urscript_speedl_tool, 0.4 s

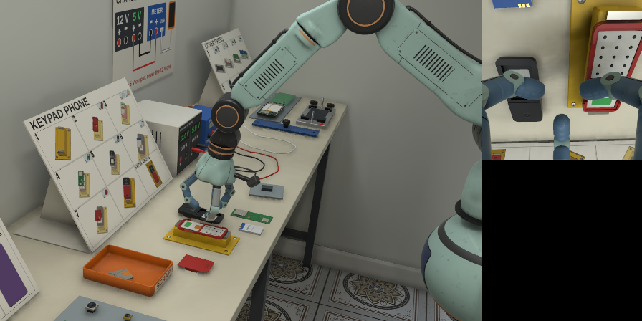R -24 611 1171, -14 99 3, -74 -9 -67, 38, tips 0 -27 132, 24 14 132, -23 14 132. Base. Camera 654, 3 38 93, 100 -9 0

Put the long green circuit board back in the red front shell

speedl(in_tool([-0.004, -0.206, 0.000, 0.03, 0.03, -0.02]), a=5)
rq_move(185)
set_thumb([0.000, -0.003, 0.000])
set_index([0.002, 0.001, 0.003])
set_middle([-0.001, 0.000, 0.003])
set_base([0.000, 0.000, 0.000])
